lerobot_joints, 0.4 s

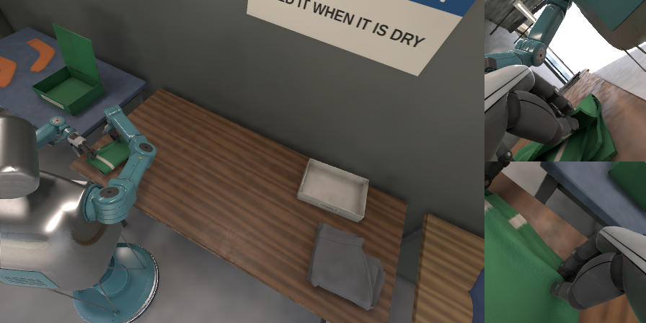R joints 74 4 -66 57 61 -73 -10, 571 2 39, -15 -23 -96, 52 81 -28, 0, tips 17 42 123, 21 57 125, 3 55 125. L joints 54 21 -44 51 119 -98 -100, 454 91 42, -29 -57 -77, 35 68 -64, 0, tips 17 -46 122, 21 -57 125, 3 -54 125. Torso joints 288. Base. Camera -272 -606 1166, 58 -4 -81, 7 -99 10
{"right_j1.pos": 73.7, "right_j2.pos": 3.6, "right_j3.pos": -66.2, "right_j4.pos": 57.2, "right_j5.pos": 61.3, "right_j6.pos": -73.0, "right_j7.pos": -10.5, "right_grip.pos": 0, "right_thumb_x.pos": 16.6, "right_thumb_y.pos": 41.6, "right_thumb_z.pos": 122.8, "right_index_x.pos": 20.7, "right_index_y.pos": 57.4, "right_index_z.pos": 125.4, "right_middle_x.pos": 3.3, "right_middle_y.pos": 55.4, "right_middle_z.pos": 124.7, "left_j1.pos": 54.4, "left_j2.pos": 20.7, "left_j3.pos": -44.4, "left_j4.pos": 51.5, "left_j5.pos": 118.9, "left_j6.pos": -97.8, "left_j7.pos": -99.8, "left_grip.pos": 0, "left_thumb_x.pos": 16.9, "left_thumb_y.pos": -46.0, "left_thumb_z.pos": 122.0, "left_index_x.pos": 21.4, "left_index_y.pos": -56.7, "left_index_z.pos": 125.4, "left_middle_x.pos": 3.2, "left_middle_y.pos": -53.5, "left_middle_z.pos": 124.7, "t1.pos": 288.4, "forward.pos": 0.0, "left.pos": 0.0, "turn_left.pos": 0.0}

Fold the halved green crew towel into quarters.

{"right_j1.pos": 72.0, "right_j2.pos": 5.6, "right_j3.pos": -65.2, "right_j4.pos": 60.6, "right_j5.pos": 60.7, "right_j6.pos": -70.0, "right_j7.pos": -10.0, "right_grip.pos": 12, "right_thumb_x.pos": 14.6, "right_thumb_y.pos": 31.8, "right_thumb_z.pos": 124.0, "right_index_x.pos": 21.1, "right_index_y.pos": 61.0, "right_index_z.pos": 125.5, "right_middle_x.pos": 3.9, "right_middle_y.pos": 61.5, "right_middle_z.pos": 125.2, "left_j1.pos": 54.5, "left_j2.pos": 20.7, "left_j3.pos": -44.4, "left_j4.pos": 50.5, "left_j5.pos": 118.8, "left_j6.pos": -98.2, "left_j7.pos": -100.5, "left_grip.pos": 13, "left_thumb_x.pos": 14.8, "left_thumb_y.pos": -31.8, "left_thumb_z.pos": 124.6, "left_index_x.pos": 21.4, "left_index_y.pos": -61.0, "left_index_z.pos": 125.4, "left_middle_x.pos": 3.6, "left_middle_y.pos": -61.1, "left_middle_z.pos": 124.9, "t1.pos": 288.3, "forward.pos": 0.0, "left.pos": 0.0, "turn_left.pos": 0.0}
